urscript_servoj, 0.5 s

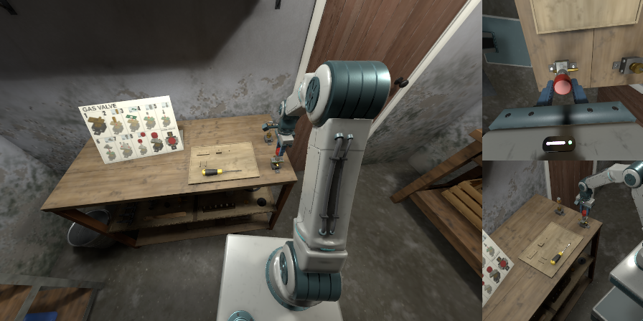R joints -2 27 -2 105 1 48 -101, 550 6 126, 0 -1 -100, 98 19 0, 34. Torso joints 524. Camera 1 155 691, 64 4 -77, 7 -100 0
servoj([-0.0411, 0.4672, -0.0333, 1.8400, 0.0135, 0.8334, -1.7629])
rq_move(175)
set_torso([0.524])

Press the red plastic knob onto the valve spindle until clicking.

servoj([-0.0405, 0.4753, -0.0323, 1.8448, 0.0134, 0.8195, -1.7625])
rq_move(199)
